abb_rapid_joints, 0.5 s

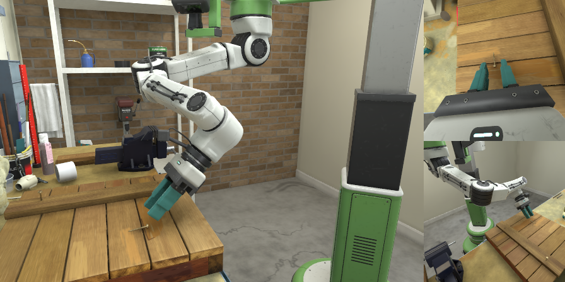R joints -49 78 -101 99 -147 94 106, 368 556 1004, 49 50 -72, 72 -69 1, 29. Torso joints 550. Camera 34 1024 1298, 38 -89 -25, -92 -39 0
MoveAbsJ [-48.9,77.9,-101.0,99.0,-146.6,93.7,105.5], vmax, fine, tool0;
g_MoveTo 29.5;
Set_torso [550.3];

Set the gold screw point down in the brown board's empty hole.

MoveAbsJ [-49.3,77.7,-101.6,98.1,-147.3,93.2,107.2], vmax, fine, tool0;
